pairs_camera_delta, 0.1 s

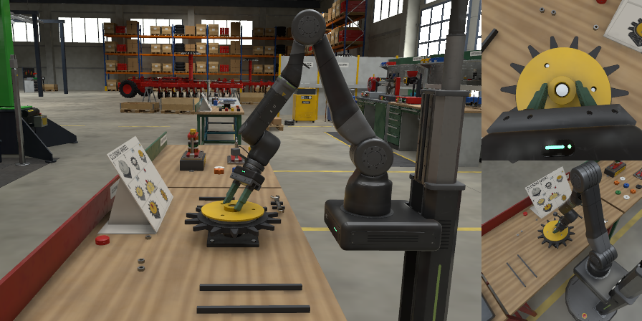R -26 138 1340, -49 86 -15, -57 -18 80, 54. Base. Camera 510, 1 -98 -19

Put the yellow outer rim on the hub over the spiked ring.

position x=+1 y=+9 z=+2 rotation rx=-0.1 ry=-0.1 rz=+0.0 grip=-10 | base forward=+0 left=+0 turn_left=+0.0
